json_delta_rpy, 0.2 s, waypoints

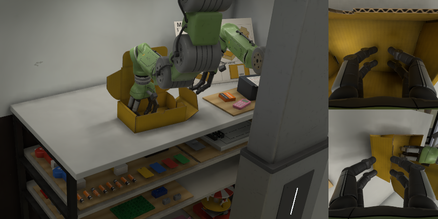R 470 -175 107, 5 62 -79, 6 78 62, 31, tips 18 -23 146, 18 24 146, -18 24 147, -18 -23 147. L 502 38 18, 0 -9 -100, 11 99 -9, 22, tips 19 17 145, 18 -20 146, -18 -21 147, -18 18 145. Base. Camera -706 965 826, 68 -58 -45, -62 -78 8

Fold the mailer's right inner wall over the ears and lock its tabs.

{"right": {"position": {"x": -0.3, "y": 0.0, "z": -1.3}, "rotation": {"roll": -0.2, "pitch": 0.1, "yaw": 0.1}, "grip": 0.24, "thumb": {"thumb_x": 0.0, "thumb_y": -0.1, "thumb_z": 0.0}, "index": {"index_x": 0.0, "index_y": -0.4, "index_z": -0.2}, "middle": {"middle_x": 0.0, "middle_y": -0.6, "middle_z": 0.0}, "ring": {"ring_x": 0.0, "ring_y": 0.4, "ring_z": -0.3}}, "left": {"position": {"x": -1.1, "y": 0.7, "z": -10.5}, "rotation": {"roll": -0.3, "pitch": 0.0, "yaw": 0.0}, "grip": 0.20, "thumb": {"thumb_x": -0.3, "thumb_y": 3.6, "thumb_z": 1.6}, "index": {"index_x": 0.0, "index_y": 0.3, "index_z": -0.3}, "middle": {"middle_x": 0.0, "middle_y": -0.1, "middle_z": -0.1}, "ring": {"ring_x": 0.0, "ring_y": 2.5, "ring_z": 1.1}}, "base": {"forward": 0.0, "left": -0.1, "turn_left": 0.0}}
